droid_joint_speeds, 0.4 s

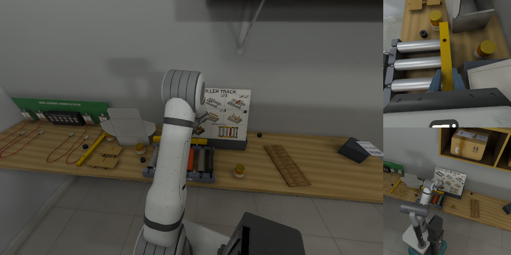R joints 84 33 105 -136 -57 -128, 243 -490 110, 57 14 -81, 25 -97 0, 23. Torso joints 515. Base. Head -70 39. Camera -47 69 698, 26 -73 -63, -94 -34 0

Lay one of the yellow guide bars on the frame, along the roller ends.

[0.01, 0.04, 0.00, 0.04, 0.01, -0.05, 1.00, 0.000, 0.000, 0.000, 0.000, 0.00, 0.00]
